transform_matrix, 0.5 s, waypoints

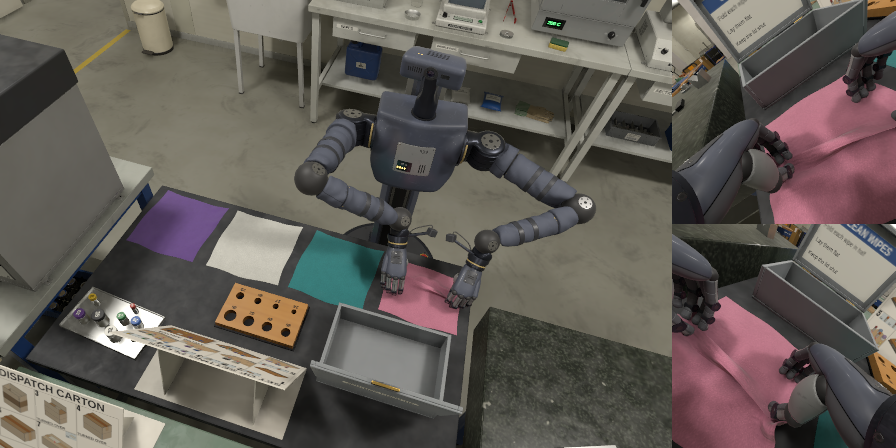R 460 26 816, 3 14 -99, 100 0 3, 43, tips 15 17 125, 21 75 126, 4 75 125, -13 75 122, -28 77 109. L 476 190 816, 1 -14 -99, -98 17 -3, 5, tips 15 -37 123, 21 -56 124, 4 -59 125, -13 -54 122, -28 -55 110. Base. Camera 1234 -109 2005, -63 -7 -77, -19 98 6
right matrix: 0.000 1.000 0.028 0.460 0.990 -0.004 0.139 0.026 0.139 0.028 -0.990 0.816; gripper: 0.043; thumb: 0.015 0.017 0.125; index: 0.021 0.075 0.126; middle: 0.004 0.075 0.125; ring: -0.013 0.075 0.122; little: -0.028 0.077 0.109
left matrix: -0.176 -0.984 0.007 0.476 -0.975 0.174 -0.140 0.190 0.137 -0.032 -0.990 0.816; gripper: 0.005; thumb: 0.015 -0.037 0.123; index: 0.021 -0.056 0.124; middle: 0.004 -0.059 0.125; ring: -0.013 -0.054 0.122; little: -0.028 -0.055 0.110
base: 0.000 0.000 0.000

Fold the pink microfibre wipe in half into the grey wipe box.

right matrix: 0.001 1.000 0.025 0.461 0.990 -0.004 0.139 0.026 0.140 0.025 -0.990 0.815; gripper: 0.042; thumb: 0.015 0.019 0.125; middle: 0.004 0.078 0.126
left matrix: -0.173 -0.985 0.001 0.477 -0.975 0.171 -0.143 0.190 0.141 -0.026 -0.990 0.815; gripper: 0.043; thumb: 0.015 -0.019 0.124; index: 0.021 -0.075 0.125; middle: 0.004 -0.079 0.125; ring: -0.013 -0.075 0.121; little: -0.027 -0.077 0.109
